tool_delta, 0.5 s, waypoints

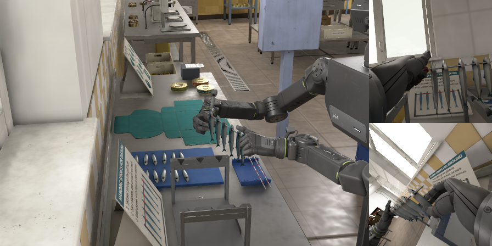R 76 627 1464, 43 0 -90, -90 2 -43, 13, tips 13 25 104, 20 52 105, 5 50 105, -9 35 48, -18 35 43. L 147 612 1263, -74 49 45, 66 66 35, 0, tips 46 -84 65, 19 -39 47, 4 -38 45, -11 -35 39, -25 -37 43. Base. Camera 890, -1 39 92, 100 2 0

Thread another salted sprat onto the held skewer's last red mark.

R499500502500500500499t499499500i500500500r500500500l500500500 L500500500500500500500t500500500i500499499m500498499r500498499l500499500 B500500500
